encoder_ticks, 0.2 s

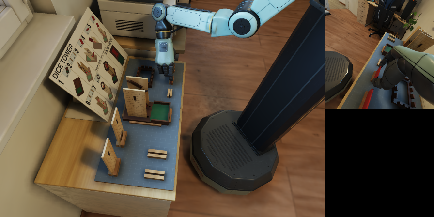R joints 57 22 59 30 -106 -108, 375 -294 790, -17 11 -98, 54 84 0, 28, tips 20 23 148, 20 88 150, 8 52 85, -13 49 75. Torso joints 749. Base. Camera 735 295 1527, -26 -49 -83, -90 44 3
2695,2297,2723,2392,846,817,28,20,23,148,20,88,150,8,52,85,-13,49,75,749,0,0,2048

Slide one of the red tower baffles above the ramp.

2695,2297,2722,2392,846,817,12,21,39,145,22,73,147,8,52,81,-13,49,72,749,0,0,2048
